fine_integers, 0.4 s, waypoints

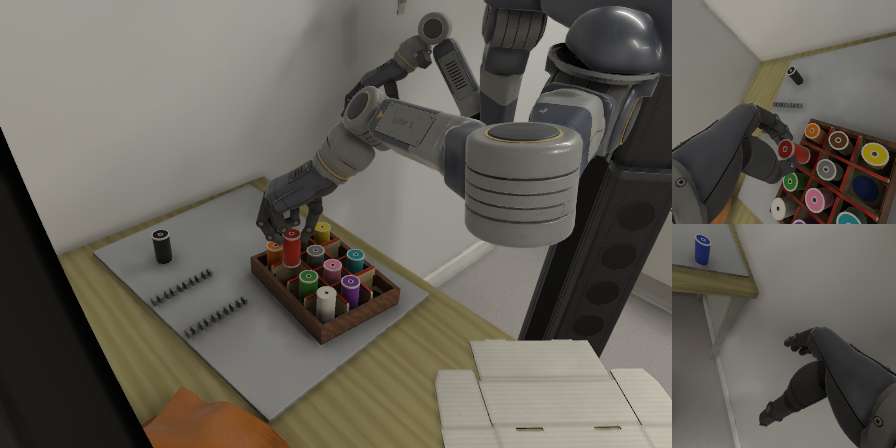R 325 -316 112, 0 0 -100, 100 0 0, 96, tips 15 -12 123, 21 106 124, 4 106 125, -13 107 122, -28 104 102. L 462 187 126, 0 0 -100, -100 -5 0, 22, tips 15 -27 124, 24 -64 125, 6 -65 125, -10 -41 57, -22 -41 52. Base. Camera 384 872 627, 1 -82 -57, -100 -5 5
32489,-31627,11173,-22201,-22199,30,9600,1493,-1202,12307,2112,10563,12425,394,10632,12533,-1255,10667,12163,-2816,10435,10224,46217,18738,12581,-22719,21669,-18,2208,1533,-2737,12425,2369,-6432,12536,641,-6457,12540,-951,-4123,5714,-2154,-4086,5181,0,0,0

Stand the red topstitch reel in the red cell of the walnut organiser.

32450,-31562,11170,-22208,-22202,7,9600,1492,-1200,12307,2112,10562,12425,393,10631,12533,-1256,10666,12164,-2816,10434,10224,46135,18666,11822,-22734,21690,-41,690,1652,-4834,11727,2193,-5464,12226,543,-5375,12061,-1054,-4211,5650,-2153,-4182,5099,-30,-4,2
